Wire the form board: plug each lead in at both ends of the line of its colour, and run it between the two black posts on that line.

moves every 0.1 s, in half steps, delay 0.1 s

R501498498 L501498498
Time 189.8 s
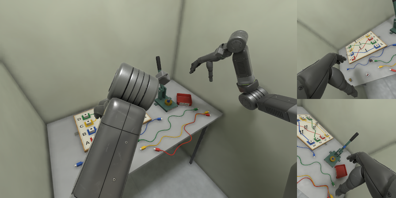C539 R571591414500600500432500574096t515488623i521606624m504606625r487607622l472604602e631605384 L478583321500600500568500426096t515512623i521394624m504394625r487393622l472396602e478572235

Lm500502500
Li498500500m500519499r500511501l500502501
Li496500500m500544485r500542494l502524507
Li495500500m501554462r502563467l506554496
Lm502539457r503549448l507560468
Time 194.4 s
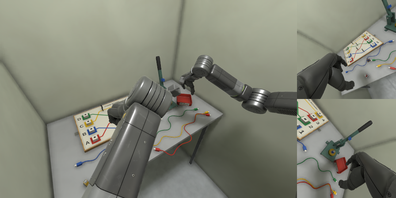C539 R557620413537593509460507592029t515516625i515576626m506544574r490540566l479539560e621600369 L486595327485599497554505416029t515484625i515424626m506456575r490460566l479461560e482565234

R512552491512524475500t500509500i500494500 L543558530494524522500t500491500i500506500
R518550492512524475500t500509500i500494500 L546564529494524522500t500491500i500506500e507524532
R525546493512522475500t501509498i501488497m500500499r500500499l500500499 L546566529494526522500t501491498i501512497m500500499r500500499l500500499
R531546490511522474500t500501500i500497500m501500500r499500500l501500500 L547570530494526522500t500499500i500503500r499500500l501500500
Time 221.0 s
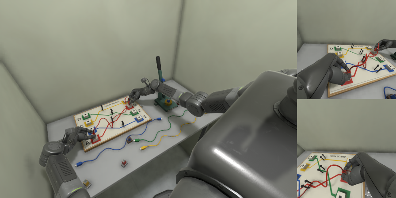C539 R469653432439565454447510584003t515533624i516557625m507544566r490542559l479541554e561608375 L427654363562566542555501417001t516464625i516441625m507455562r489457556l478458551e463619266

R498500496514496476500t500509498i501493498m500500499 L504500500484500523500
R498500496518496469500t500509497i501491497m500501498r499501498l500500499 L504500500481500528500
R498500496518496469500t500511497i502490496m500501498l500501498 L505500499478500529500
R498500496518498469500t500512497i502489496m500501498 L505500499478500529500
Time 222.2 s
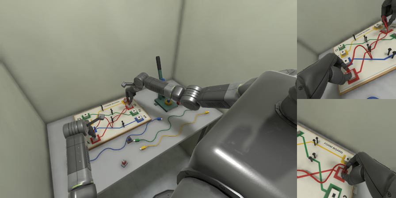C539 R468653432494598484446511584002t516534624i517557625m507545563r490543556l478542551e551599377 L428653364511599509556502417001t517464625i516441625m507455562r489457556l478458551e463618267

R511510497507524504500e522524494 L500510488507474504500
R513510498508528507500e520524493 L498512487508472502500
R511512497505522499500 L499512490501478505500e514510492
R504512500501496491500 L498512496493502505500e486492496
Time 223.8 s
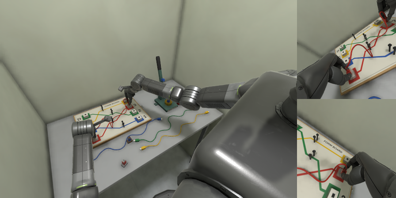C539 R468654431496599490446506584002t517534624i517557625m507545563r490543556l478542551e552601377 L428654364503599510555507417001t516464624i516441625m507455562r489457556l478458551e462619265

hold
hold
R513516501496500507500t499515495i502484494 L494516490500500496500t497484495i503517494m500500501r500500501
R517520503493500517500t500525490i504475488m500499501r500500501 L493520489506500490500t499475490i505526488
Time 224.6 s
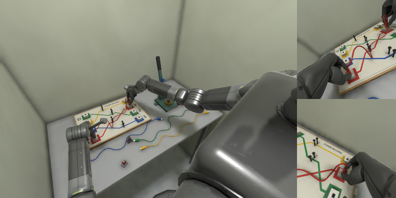C539 R469654432479597485445501584000t517535624i516556625m507544564r490543557l478542551e560606377 L428655363511597519556510418000t516463624i516442625m507455563r490457556l478458551e463620261

R510536494507502504500 L500536488507500504500t503469485i505530485
R511540493507502504500t502530486 L500540488508498502500
R510542492509502501500 L503542488505498507500
R508544491510502494500 L503544490500498512500
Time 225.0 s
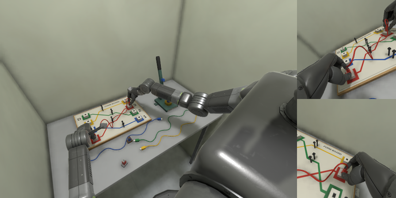C539 R470655431471596493446490584000t517536623i516557625m507545563r490543556l478542551e564610374 L428655362506595530555522420000t517461623i517440625m507455562r490457556l478458551e466622256

R505544496497500489500 L499544495490498501500
R503542502483498485500 L495540497479500488500
R503534506481498484500 L493532500478502487500
R504520505486500487500 L494516499483502490500
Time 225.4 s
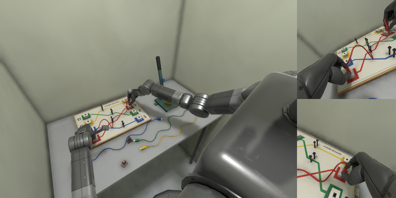C539 R469656431475596489445495584000t517537623i516558625m507545563r490543556l478542551e560607376 L428656363508596525556517419000t517460623i517439626m507455562r490457556l478458551e464621259

R508504502492500490500 L495504497487500495500
R509494505495500493500 L495494497490500497500
R509494505496500495500 L495494497
R510494503
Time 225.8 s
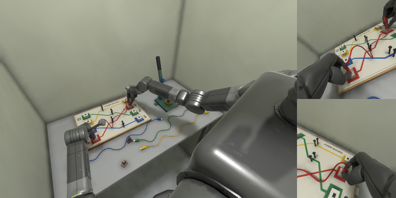C539 R469655432480597483445503583001t516536623i516557625m507545562r490543556l478542551e559606377 L427656363513597519555509417000t517462624i517440626m507455562r490457556l478458551e462620261

hold
Lt503469485i505530485
Rt502523491i505476489 Lt502476490i503524490
R508498502t500508497i501492497 Lt500492497i501508497
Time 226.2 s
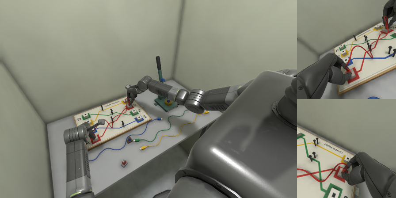C539 R469655432480596483445504583001t516536624i516558625m507545562r490543556l478542551e559606377 L427655363513597518555508417000t517462624i517440626m507455562r490457556l478458551e462620261

R508502502t500499500i500501500 L499498495t500501500i501500500
Rt500499500i500501500 Lt500501500i500499500
R508502502t500499500i500501500 L498500496t500502500i500499500
Rt500498500i500502500 Lt500502500i500499500
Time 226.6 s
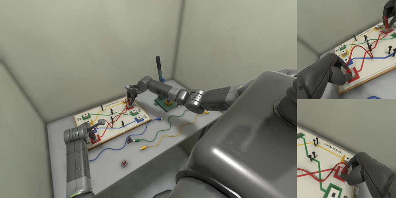C539 R470655432480597483445503583004t517534624i516560626m507545562r490543556l478542551e559606377 L427656363512598518555508417003t517464624i517438626m507455562r490457556l478458551e462620261

Rt499494500i499506500m500500502r500499501l500499501 Lt499507500i499496500m500501502r500501501l500501501
Rt499491500i499510499m500497504r500497503l500500503 Lt499510500i499491499m500501506r500501502l500500503
R504496500t498494501i499507500m500499504r500498506l500499504 L499496497t499508500i499494499r500502506l500501504
R517488507i500503500m499499507r500499504l501497504 L492488490t499505500i499498499m500500506r500501504l501502506
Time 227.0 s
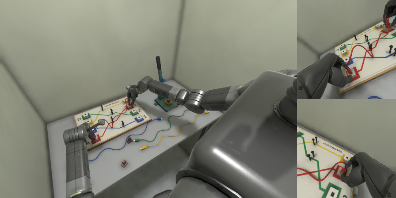C539 R471656432481597483445504584015t516526624i515569625m507543566r490540559l478541554e560606377 L426656362512598518556508417015t516473624i516431625m507456567r490458559l477459554e462620261

R531480514m499500506r500500503l501498504 L482480483i499501500m499500506r500501507
R548468517m500500505r500500502l501499503 L480472474l501500502
R558460511501500498500m500500502r500500502 L485468470499500502500m500500502r500501503l501500501
R563456502507504488500m500500502r500500502l500500502e553500517 L501466470493502512500m500500502r500500501l501500501
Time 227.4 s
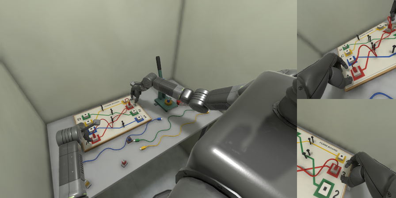C539 R482649436482597484446504584016t515525625i515569626m506543572r490540563l479539558e568607380 L422650357510598517555509417016t516475624i515431625m506456573r490460565l479460558e459618257

R564458493510506478500m500500502r500500502 L517468475486506524500
R568462487513506473500r500500502 L531474479481508528500
R577466480513508470500 L542478480481506528500l500501501
R582468474513508470500r500500501 L554478483483506529500
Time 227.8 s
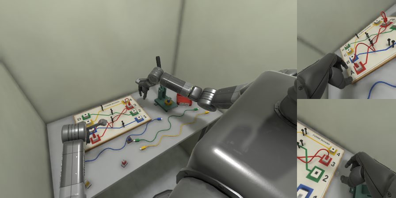C539 R496642434498600493451505587016t515525625i515569626m507543574r490540565l478539559e579607382 L427645352493600506550509414016t516475624i515431625m506457574r490460566l479461559e459618254

R589472471513506473500t500502500i500497500 L565480485483506529500t500498500i500502500
R591480467513506473500t501508498i501493498 L569484489482506527500t500496499i501504499
R593484469511508474500t500502500i500498500 L572488491483506525500t501486497i502514497m500500498r500500498l501499498
R592490470510506476500 L575492495484506523500t500498500i500502500m500499500r500500501l501500500
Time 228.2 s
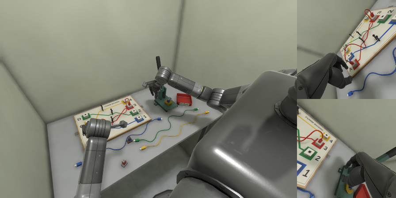C539 R516637428518598503456505590009t515530624i516565625m507543574r490540566l478539559e592607382 L441641349472596494544507411008t516469623i516437624m506457574r490460565l479461559e463621256

R592494470510506476500 L576496496484506523500t501490497i501510497m500500498r500500499l500500499
R594498470511506477500 L580500498486506524500t499506502i499494502m500500501r500500501l500500501
R593500471511506477500e567486497 L581502501486506524500
R595506472510506476500 L582504502484506523500
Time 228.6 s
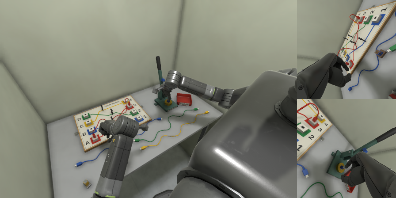C539 R540636421536593511461504592012t515528625i515567626m507543574r490540566l478539559e606606381 L460641349453587485539505408010t515471624i516435626m506456574r490460566l479461559e469624261

R594510474510506476500 L580506503485506521500i499498500
R593514476511506477500 L581512504487506522500
R589518478511506477500 L582514506487504522500
R590524481511508474500 L581518508490504517500e544504540
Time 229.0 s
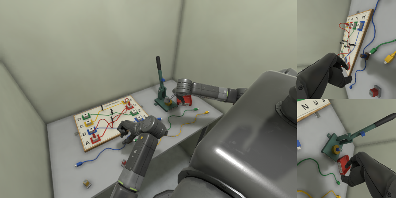C539 R558639417550585516466503594012t515528625i515567626m507543574r490540566l478539559e621602379 L475643350440577479535502406012t515472625i515435625m506456574r490460566l479461560e479626270

R589530483512508475500 L578522509494502510500e545504533
R583534486510506478500 L571530509e548506526
R575538491508504482500 L566536511497500501500e537500524
R562540497 L551540509498502499500e518494525
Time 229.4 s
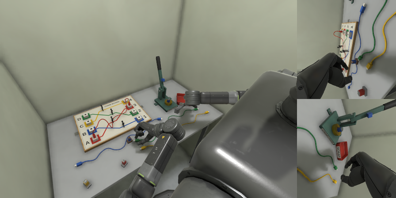C539 R579648414565574520471500596012t515528625i515567626m507543574r490540566l478539559e631597375 L493650352435572477534500406012t515472625i515435625m506456574r490460566l479461560e488626276

R547538500 L535542507e504492521
R530530501 L519538504501500498500e494492518
R515522502 L506530501e489492515
R504510500 L500516500e492494509
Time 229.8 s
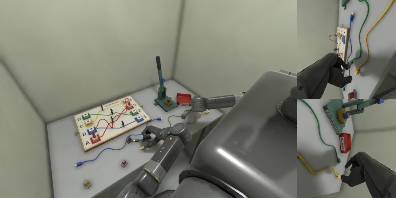C539 R585654415565573520471500596012t515528625i515567626m507543574r490540566l478539559e636595373 L497657353435573477534500406012t515472625i515435625m506456574r490460566l479461560e487625280

R500502500
hold
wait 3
R496498500 L496498500
hold
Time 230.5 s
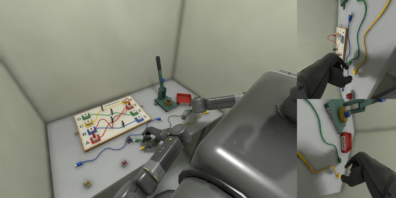C539 R586654415565573520471500596012t515528625i515567626m507543574r490540566l478539559e636595373 L497658353436573477534500406012t515472625i515435625m506456574r490460566l479461560e487624280

R496498500 L496500500
hold
hold
hold
Re501506494
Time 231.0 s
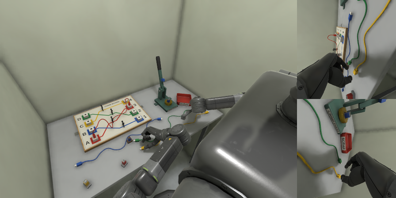C539 R585654415565573520471500596012t515528625i515567626m507543574r490540566l478539559e636595373 L497658353436573477534500406012t515472625i515435625m506456574r490460566l479461560e486624280

Re504526474
Re503544455
Re499550446
R498498499e495550441
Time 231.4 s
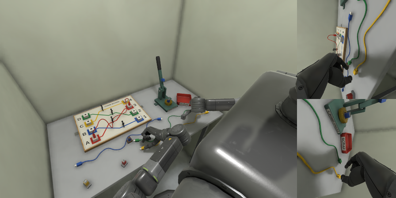C539 R585654415565574520471501596012t515528625i515567626m507543574r490540566l478539559e636603365 L497658353436573477534500406012t515472625i515435625m506456574r490460566l479461560e486624280

Re490552438
Re485554435
R498498499501500498500e478554431
R498498499e471552430
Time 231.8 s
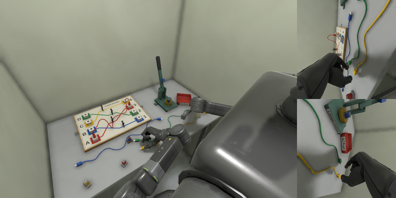C539 R585654415565573519471501596012t515528625i515567626m507543574r490540566l478539559e633615351 L497658353436573477534500406012t515472625i515435625m506456574r490460566l479461560e486624280

Re464550430
Re458548429
Re450544431
Re443540432
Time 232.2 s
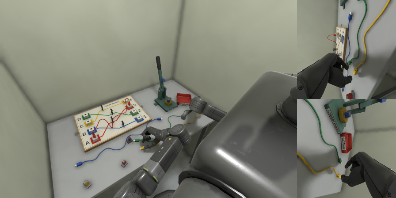C539 R585654415565573519471501596012t515528625i515567626m507543574r490540566l478539559e623625336 L497658353436573477534500406012t515472625i515435625m506456574r490460566l479461560e486624280

Re437534433
Re433528440
Re453518461
hold
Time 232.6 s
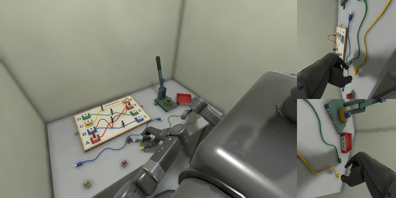C539 R585654415565573519471501596012t515528625i515567626m507543574r490540566l478539559e611631324 L497658353436573477534500406012t515472625i515435625m506456574r490460566l479461560e487624280

hold
R502498501
R512502503500498500500
R524508507500496500500 L498500499e491494507
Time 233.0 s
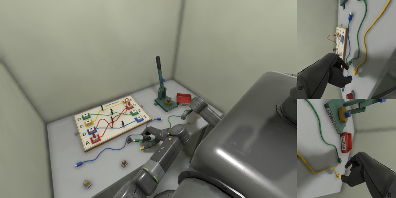C539 R586654415565573520470501595012t515528625i515567626m507543574r490540566l478539559e612631324 L497658353436573477534500406012t515472625i515435625m506456574r490460566l479461560e487624280

R533514510500494500500 L500504500e488490509
R540518512500492500500 L500508500500502500500e489492507
R541522513503492499500 L501514498e496498502
R538528511503494499500 L499518497
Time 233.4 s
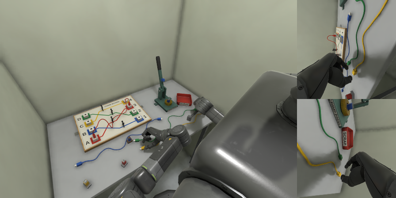C539 R596660418564573524465500594012t515528625i515567626m507543574r490540566l478539559e620628322 L497660353435573478533500406012t515472625i515435625m506456574r490460566l479461560e485623281

R525526508500496500500 L500520500
R516526505 L500520500
R507520504 L500518500
R502514501 L498516499
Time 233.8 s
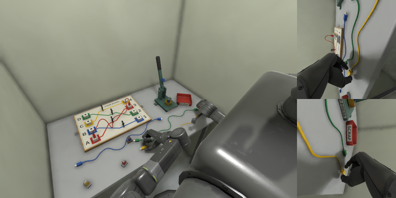C539 R599665419564573525463500593012t515528625i515567626m507543574r490540566l478539559e623627321 L498664353435573478533500406012t515472625i515435625m506456574r490460566l479461560e486624281

R498506499
hold
hold
Rt500503500i500497500 Lt500496500i500502500
Rt500505500i500495500 Lt500494500i500504500
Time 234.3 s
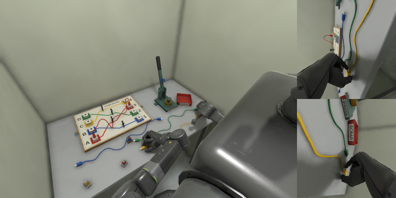C539 R599666419564573525464500593011t515528625i515566626m507543574r490540566l478539559e623627321 L498665353435573478533500406011t515471625i515435625m506456574r490460566l479461560e486624280

R497498501t500505500i500494500 Lt500494500i500504500
Rt500505500i500494500 Lt500494500i500505500
Rt500505500i501494500 Lt500495500i501505500
Rt500505500i501494500 Lt500499500i501503500
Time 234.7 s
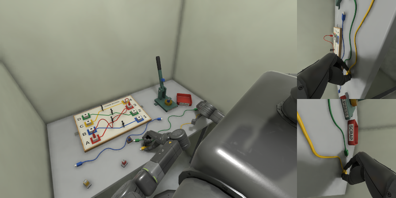C539 R599666419564573525464500593003t515534625i516560626m507543574r490540566l478539559e622627321 L498665353435573478533500406002t515465625i515440626m506456574r490460566l479461560e486624280

Rt500504499i500496499 Lt501495498i501504498
Rt501508497i501492497m500500498r500500498l501500499 Lt501490497i501508497m500500497r500500497l500500498
Rt501513495i502487495m500500497r500500497l501500497 Lt501487495i501511496l501500497
Rm500500497r500500497 Lm500500497r500500497
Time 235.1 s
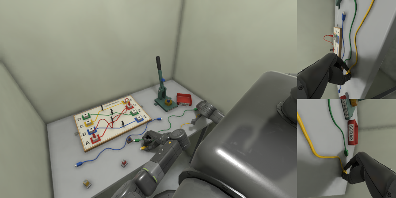C539 R599666419564573525464500593001t515535625i516558626m507543572r490540564l479539558e622627321 L498665353435573478533500406000t515464624i516440625m506456572r490460564l479461558e486624280

Rt501514495i502487495m500500497r500500497l501500497 Lt501488496i502512496m500500497r500500497l501499497
Rt501513496m500500497r500500497 Lm500500497r500500497
Rm500500497r500500497l500500498 Lm500500497r500500497l500500498
Lm500500497r500499497l500500498
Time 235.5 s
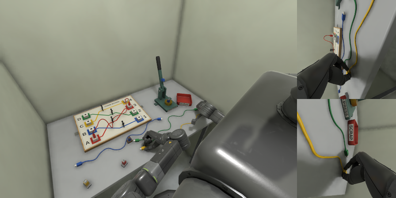C539 R599666419564573525464500593001t515535624i516558626m507544568r490540560l479539555e622627321 L498665353435573478533500406000t515464624i516441625m506456568r490460560l479460554e486624280

Rm500500497r500501497l500500498
R497496501 L497496501m500500497r500499497l500499498
R497482501m500500497l500501498 L496482500
R496464500m500500497r499501498 L496462500m500500497r500499498l500499498
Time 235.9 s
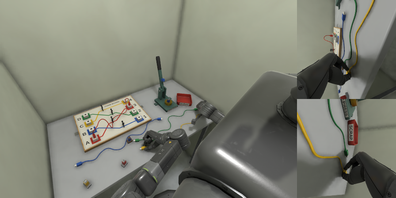C539 R599664419564573525463500593001t515535624i516558626m507544566r491541558l479540553e623627321 L497664353435573478533500405001t515464624i516441625m506456565r490459557l478459552e486624280

R491444499 L495444497
R485430498 L490430494
R474418496497498505500m500501499r500502499l500501499 L480416491501498494500m500499499r499499499l500499500e472486509
R463410492494496510500 L472408488503496490500e464484507
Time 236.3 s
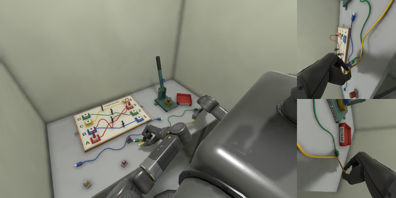C539 R596650419562574525463500593001t515535624i516558626m507544563r490542556l478541552e623627324 L496649352437574478533500406001t515464624i516441625m507455563r490458556l478459551e481622282

R454410487490494517500 L462410482508494486500e462486498
R446416485487492522500 L455416478510492483500e465490489
R436424483486492524500 L444424477509490480500e479502476
R428430481486492524500 L438430475510490478500e495512469
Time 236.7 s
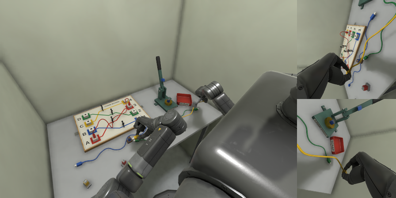C539 R584632416548585521458501591001t515535624i516558626m507545563r490543556l478541551e617628334 L487631348448583481538502408001t515464624i516441625m507455563r489457556l478458551e474620279

R422438480486490524500 L435440473510490478500e493512468
R420444479486490524500 L430448473509492480500e486504473
R415452478486492524500 L427454474511492481500
R412460481486492524500 L425460474511490481500
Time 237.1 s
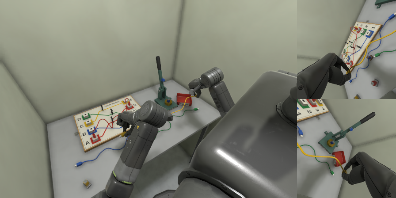C539 R564620410528595514450502587001t515535624i516558626m507545563r490543556l478541551e603629346 L471619342465593486545503411001t515464624i516441625m507455563r489457556l478458551e471622272

R409464481486492524500 L423466478511490481500
R409470481486492524500 L422472480509492480500
R405474484486490524500 L416476481509492480500
R406478487486490524500e450488526 L414480484511492481500
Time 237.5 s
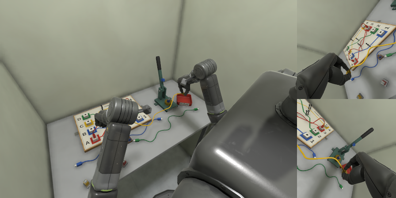C539 R543614406510599505444502583001t515535624i516558626m507545563r490543556l478541551e586628353 L454613338481598491551502414001t515464624i516441625m507455563r489457556l478458551e466620267

R404480490488492525500e469484533 L414484489511490481500
R406486491490492522500e476484530 L415488492511490481500
R404490494492496514500e475480534 L413490498512490479500
R403492499e465476533 L410492503511492481500
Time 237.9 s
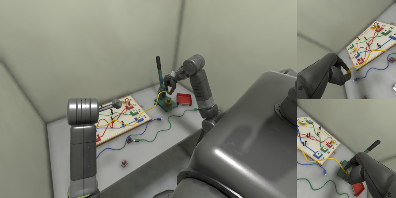C539 R521611405498600498440501580001t515535624i516558626m507545563r490543556l478541551e579624360 L435611337497600499558501418001t515464624i516441625m507455563r489457556l478458551e461618264

R399494506e462472538 L408496511508494486500
R401498511e457472530 L410500519505496491500
R402502521e456468532 L411502529
R407504529t502513496l500501500e458466531 L415502538
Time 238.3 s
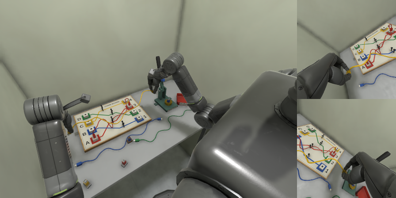C539 R502611407498600498441501580001t515535624i516558626m507545563r490543556l478541551e569617368 L418611341503600502560499420001t515464624i516441625m507455563r489457556l478458551e455612267

R415504538e464460537 L418504549
R424506546e470458536 L425506556t503488496
R438506550e469464526 L438506559
R449506547e476466525 L451504557
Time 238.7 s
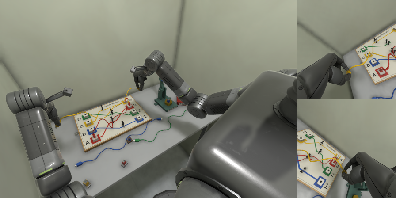C539 R485613417498600497441501580001t515535624i516558625m507545563r490543556l478542551e561608375 L401613353504600501560499420001t516464624i516441625m507455563r489457556l478458551e449603276

R464504542e488468528 L464502549
R478502534e493474519 L475502539
R491500520 L490500522
L499496506
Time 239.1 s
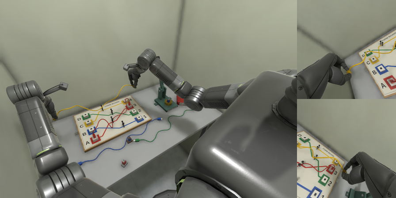C539 R478614424498600498441501580001t515535624i516558625m507545563r490543556l478542551e559603379 L394614361503600501560499420001t516464624i516441625m507455563r489457556l478458551e448597282

hold
hold
R503498499502500501500
hold
